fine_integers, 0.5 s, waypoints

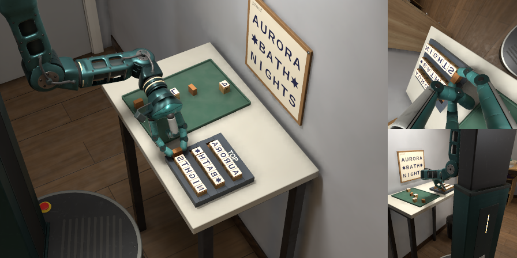R 404 -90 60, 24 -56 -79, -31 73 -61, 32, tips 0 30 106, 18 11 157, -19 11 157. Base. Camera 391 -1190 1357, 4 67 -74, 100 -8 -2
40435,-9035,6026,-5741,28016,-9568,3221,0,2972,10644,1840,1062,15748,-1927,1112,15714,0,0,0

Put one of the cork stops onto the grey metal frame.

40438,-9405,5666,-5422,27840,-10058,1707,0,2962,10692,721,409,15317,-801,498,15295,-6,-2,4
